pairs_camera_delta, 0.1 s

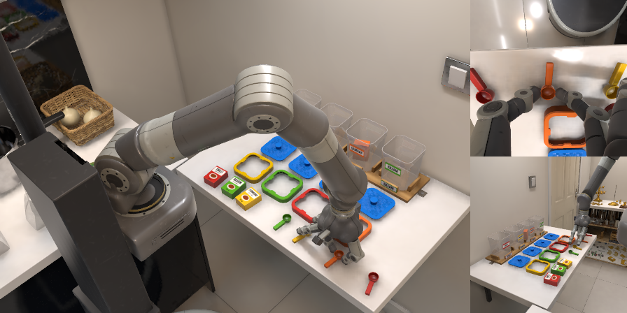R 282 259 1409, 9 71 69, -62 -50 60, 24, tips 0 -26 176, 30 118 163, 0 21 178, -30 116 164. Camera 1193, -11 -73 -67

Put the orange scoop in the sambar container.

position x=+0 y=-3 z=-1 rotation rx=+0.1 ry=+0.0 rz=+0.0 grip=-15 thumb thumb_x=+0 thumb_y=+2 thumb_z=-1 index index_x=+0 index_y=+0 index_z=+0 middle middle_x=+0 middle_y=-4 middle_z=-1 ring ring_x=+0 ring_y=-3 ring_z=+2
